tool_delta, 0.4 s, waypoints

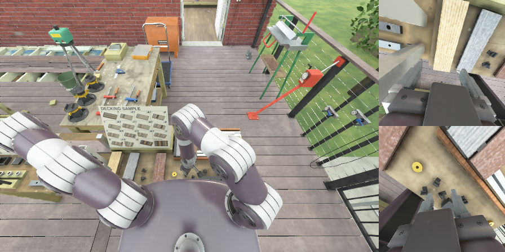R -3 835 260, 0 100 1, 58 -1 81, 46. L -503 783 233, 0 100 1, 100 0 2, 94. Base. Head 0 55. Camera 926, 0 82 57, 100 0 0

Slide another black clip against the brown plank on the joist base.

R475435514502500515501 L499500500501500500500 B500500500 E500500
